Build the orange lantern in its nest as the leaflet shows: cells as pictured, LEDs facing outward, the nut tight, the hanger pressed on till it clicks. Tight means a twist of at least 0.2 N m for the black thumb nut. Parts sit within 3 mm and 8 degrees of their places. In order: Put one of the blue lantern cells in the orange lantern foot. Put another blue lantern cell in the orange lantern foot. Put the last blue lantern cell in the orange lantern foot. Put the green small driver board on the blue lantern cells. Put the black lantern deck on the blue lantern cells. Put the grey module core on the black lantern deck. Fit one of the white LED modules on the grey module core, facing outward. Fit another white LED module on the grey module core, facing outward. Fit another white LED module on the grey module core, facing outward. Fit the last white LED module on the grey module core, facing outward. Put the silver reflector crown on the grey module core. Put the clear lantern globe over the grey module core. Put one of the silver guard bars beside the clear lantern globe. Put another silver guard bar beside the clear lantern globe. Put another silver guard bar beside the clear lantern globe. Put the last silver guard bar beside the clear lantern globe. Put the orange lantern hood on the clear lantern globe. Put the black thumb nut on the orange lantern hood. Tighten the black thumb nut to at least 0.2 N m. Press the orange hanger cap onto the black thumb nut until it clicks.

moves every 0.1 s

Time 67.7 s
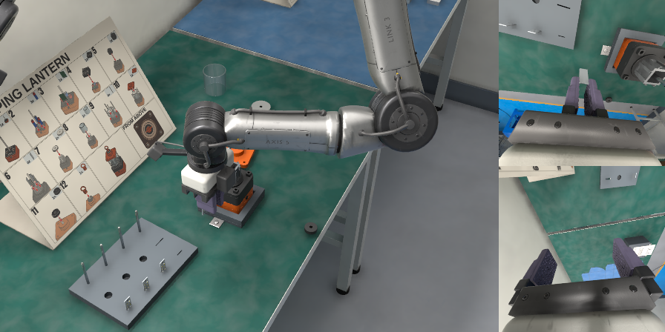C544 R389674432500600500588500453094e381657508 L482729461499600499551501586013e562680462

L538482531501496499500e538491509
L534484536501497499500
L528487541500498500500
L517493542
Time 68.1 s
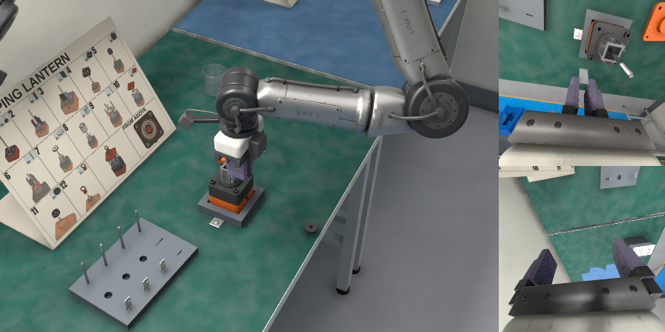C544 R389674432500600500588500453094e381657508 L495722476499600500547501588013e576677468

L508498538500499499500
L501504525e501509523
L500508512e501507519
L500507504e501503511
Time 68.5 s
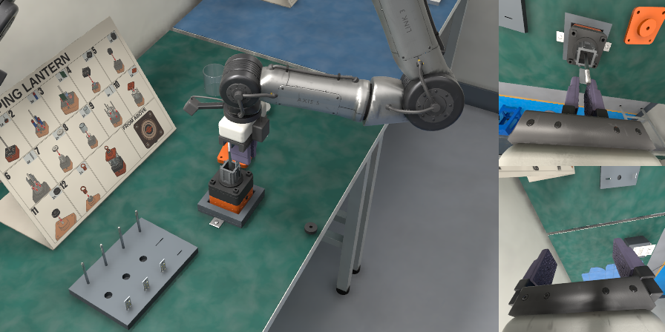C544 R389674432500600500588500453094e381657508 L496724485500600500547500588013e577680477

Le501501503
hold
L500500500
hold
L500502500
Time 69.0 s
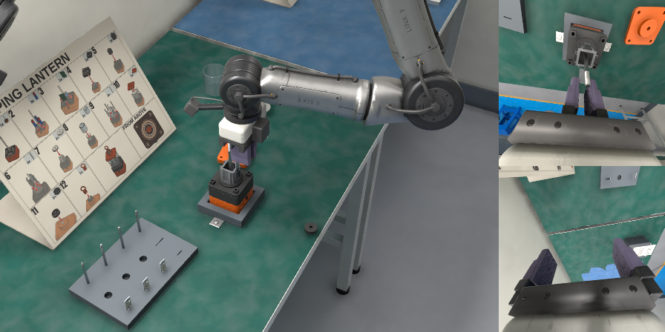C544 R389674432500600500588500453094e381657508 L496725485500600500547500588013e577681478

L500503500
L500503500
L500503500
L500504500
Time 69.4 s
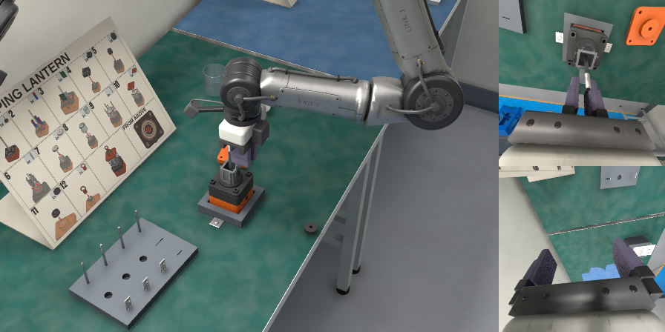C544 R389674432500600500588500453094e381657508 L496726485500600500547500588013e577681478

L500504500
hold
L500501500
hold
hold
